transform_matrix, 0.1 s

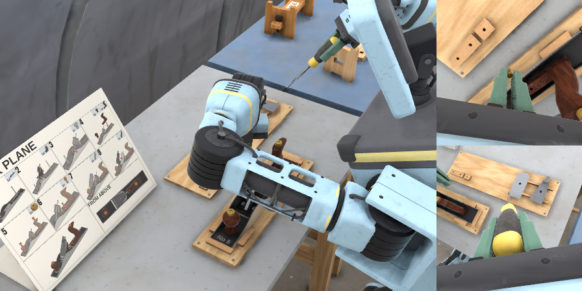R 421 -296 263, 53 38 -76, 58 -82 -1, 29. L 484 22 92, 0 0 -100, -82 -57 0, 8. Base. Camera -51 990 1025, 42 -65 -63, -84 -54 0
right matrix: 0.626 0.575 0.526 0.421 0.434 -0.818 0.378 -0.296 0.648 -0.008 -0.762 0.263; gripper: 0.029
left matrix: 0.567 -0.824 0.004 0.484 -0.824 -0.567 0.000 0.022 0.002 -0.003 -1.000 0.092; gripper: 0.008
base: 0.000 0.000 0.000

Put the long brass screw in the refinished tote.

right matrix: 0.626 0.575 0.527 0.421 0.433 -0.818 0.377 -0.296 0.648 -0.008 -0.761 0.263; gripper: 0.000
left matrix: 0.233 -0.972 -0.004 0.439 -0.972 -0.233 0.006 0.026 -0.007 0.003 -1.000 0.105; gripper: 0.006
